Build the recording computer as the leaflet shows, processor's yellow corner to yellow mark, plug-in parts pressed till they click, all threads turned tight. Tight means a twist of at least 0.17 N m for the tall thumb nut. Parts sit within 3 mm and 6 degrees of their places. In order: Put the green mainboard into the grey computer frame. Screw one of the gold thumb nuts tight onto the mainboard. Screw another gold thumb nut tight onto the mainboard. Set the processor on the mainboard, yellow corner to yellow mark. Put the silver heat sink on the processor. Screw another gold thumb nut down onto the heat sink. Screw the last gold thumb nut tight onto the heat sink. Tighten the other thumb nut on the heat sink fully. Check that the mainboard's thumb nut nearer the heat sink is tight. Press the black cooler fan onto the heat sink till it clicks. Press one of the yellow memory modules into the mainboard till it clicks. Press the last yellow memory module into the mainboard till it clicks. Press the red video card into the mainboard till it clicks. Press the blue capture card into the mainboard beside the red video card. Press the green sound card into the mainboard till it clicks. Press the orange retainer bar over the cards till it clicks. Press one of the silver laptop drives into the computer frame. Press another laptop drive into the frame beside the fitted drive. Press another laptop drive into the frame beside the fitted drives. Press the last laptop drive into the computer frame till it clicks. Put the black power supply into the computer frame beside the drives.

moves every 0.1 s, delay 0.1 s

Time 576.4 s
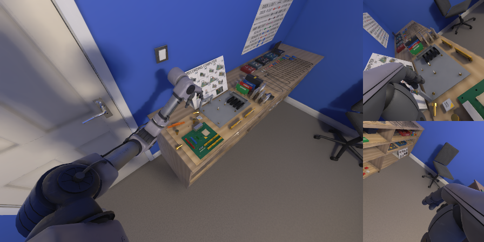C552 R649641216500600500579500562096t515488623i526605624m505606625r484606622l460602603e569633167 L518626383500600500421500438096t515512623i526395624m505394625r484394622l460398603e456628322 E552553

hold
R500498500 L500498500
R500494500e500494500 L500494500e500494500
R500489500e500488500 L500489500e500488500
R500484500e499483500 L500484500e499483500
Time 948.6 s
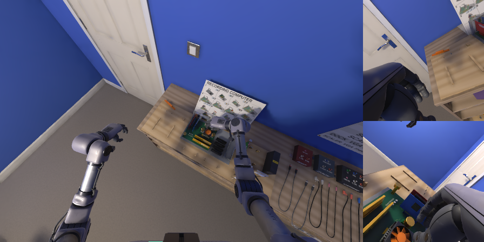C566 R554699325480597511412477542016t515531624i522563625m505563625r489540566l473538559e574647234 L416670303500600500474500403032t515477624i523429625m505430625r489460566l473462559e403642202 E500566

R547499473499501500500
R547499474
R547498474500501500500
R547498473500502500500
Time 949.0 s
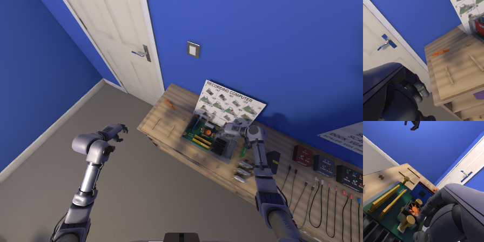C566 R574698314481598511412478543016t515531624i522563625m505563625r489540566l473538559e593644223 L416670303500600500474500403032t515477624i523429625m505430625r489460566l473462559e403642202 E500566

R548499472499502499500
R546499474
R548498474499501500500
R547499474
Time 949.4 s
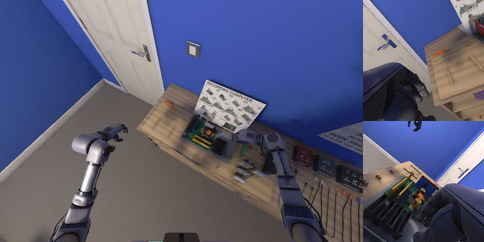C566 R594697303482598511413479545016t515531624i522563625m505563625r489540566l473538559e610635213 L416670303500600500474500403032t515477624i523429625m505430625r489460566l473462559e403642202 E500566

R540502477499501500500
R532506481
R520511488
R509513495
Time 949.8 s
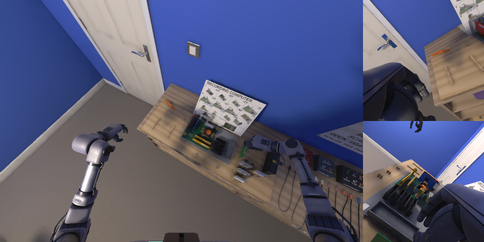C566 R611698293482598510414479547016t515531624i522563625m505563625r489540566l473538559e621625208 L416670303500600500474500403032t515477624i523429625m505430625r489460566l473462559e403642202 E500566

R501509500
R500503500500500499500
hold
hold
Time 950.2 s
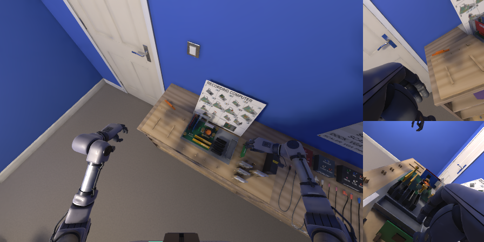C566 R614702292482598510414480546016t515531624i522563625m505563625r489540566l473538559e620626209 L416670303500600500474500403032t515477624i523429625m505430625r489460566l473462559e403642202 E500566

R499508501500501500500
R499515500
R499519500499501500500
R500518500
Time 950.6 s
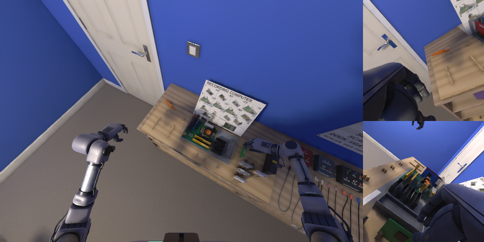C566 R613705292482598510414480547016t515531624i522563625m505563625r489540566l473538559e618628210 L416670303500600500474500403032t515477624i523429625m505430625r489460566l473462559e403642202 E500566

R500515500500501500500
R500513500
hold
R500502500
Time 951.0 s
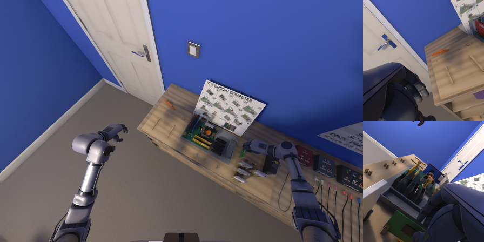C566 R614712292482598510415480548016t515531624i522563625m505563625r489540566l473538559e615632214 L416670303500600500474500403032t515477624i523429625m505430625r489460566l473462559e403642202 E500566

hold
Rt500502500i500499500m500499500
Rt500506500i500496500m500496500
hold
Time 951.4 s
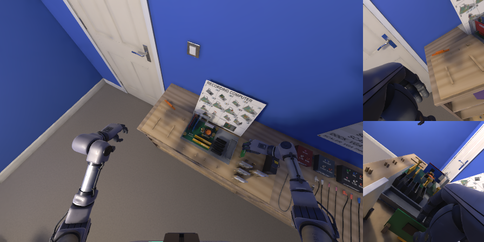C566 R614712292483598510415480548016t515531624i522563625m505563625r489540566l473538559e614632214 L416670303500600500474500403032t515477624i523429625m505430625r489460566l473462559e403642202 E500566

Rt500505500i500495500m500495500
Rt500505500i500495500m500495500
Rt500505500i500495500m500495500
Rt500505500i500495500m500495500
